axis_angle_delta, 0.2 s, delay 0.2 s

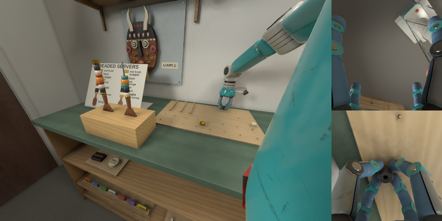R 282 -781 821, 0 1 -100, 54 84 0, 17, tips 0 -16 124, 14 0 124, 0 14 124, -17 0 124. L 454 161 1274, 0 0 -100, 0 -100 0, 126, tips 0 73 123, 73 0 123, 0 -73 123, -73 0 123. Base. Head -49 26. Camera 137 -69 1103, 59 -68 -44, -75 -66 0

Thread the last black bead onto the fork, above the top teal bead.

right position: 0.0 0.1 1.1; gripper: 0.0; thumb: 0.0 0.9 -0.5; index: -1.4 0.0 -0.8; middle: 0.0 -1.4 -0.8; ring: 1.4 0.0 -0.7
left position: 0.0 0.0 0.0
base: 0.0 0.0 0.0
